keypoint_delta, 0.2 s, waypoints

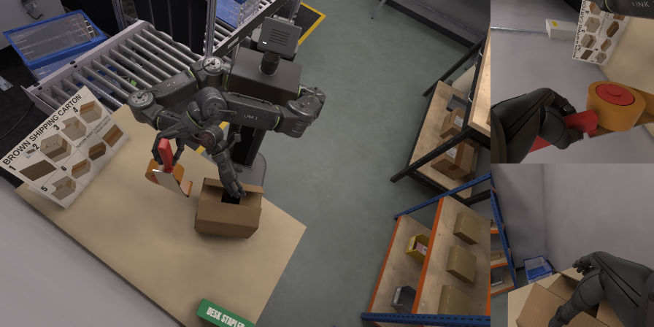R 146 886 405, 62 78 -6, 6 -13 -99, 81, tips 12 -11 103, 18 90 104, 3 89 105, -10 90 102, -23 87 86. L -96 679 359, -7 69 -72, 98 -8 -17, 16, tips 10 -22 104, 18 -50 105, 2 -51 105, -10 -51 103, -24 -51 92. Base. Camera 1972, 16 87 47, 98 -18 0

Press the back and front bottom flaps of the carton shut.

R549515468503500498500498498t500500501i500499500m500500500l500501500 L501499501484501502514499497t504457476i498522489m502512494r501509497l501504499 B500500500
